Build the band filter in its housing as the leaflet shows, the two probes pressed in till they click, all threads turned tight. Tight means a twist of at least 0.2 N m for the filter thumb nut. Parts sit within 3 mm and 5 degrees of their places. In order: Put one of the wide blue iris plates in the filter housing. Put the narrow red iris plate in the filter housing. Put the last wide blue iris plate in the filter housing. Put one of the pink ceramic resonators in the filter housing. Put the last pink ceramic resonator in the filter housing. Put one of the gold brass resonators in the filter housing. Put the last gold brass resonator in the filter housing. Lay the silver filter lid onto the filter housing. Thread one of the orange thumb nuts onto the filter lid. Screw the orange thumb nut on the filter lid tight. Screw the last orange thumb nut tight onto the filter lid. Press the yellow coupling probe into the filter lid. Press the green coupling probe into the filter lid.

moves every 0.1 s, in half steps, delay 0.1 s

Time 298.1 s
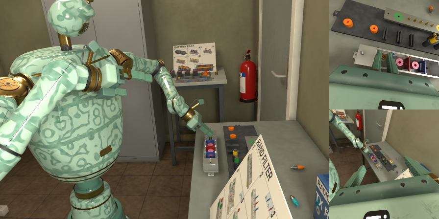C519 R476546441571536561571457443110e393571372 L542642545569572491485502401015e483569611

L500518502
hold
hold
hold
hold
L500500502502500500510
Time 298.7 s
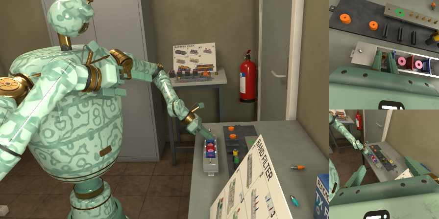C519 R476546441571536561571457443110e393571372 L542645545569572491485502401015e481573611

L500500502502500500507
hold
hold
L500486500
L500462498
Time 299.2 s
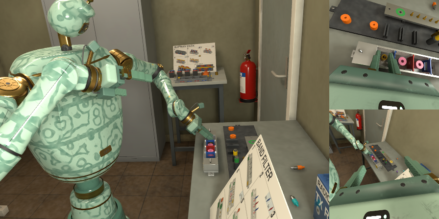C519 R476546441571536561571457443110e393571372 L542644546569572491485503401022e482572611

L507452478500506506500
L525458447501514512500
L537472428505520516500
L542486416505524520500
L544492408505528522500
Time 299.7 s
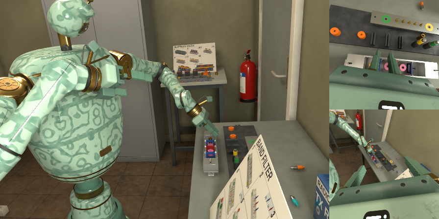C519 R476546441571536561571457443110e393571372 L548636533560579486474503404022e488571607

L544492406505528522500e544574418
L545492404507528520500
L543494404509528518500
L542496406509528518500
L542502408509528518500
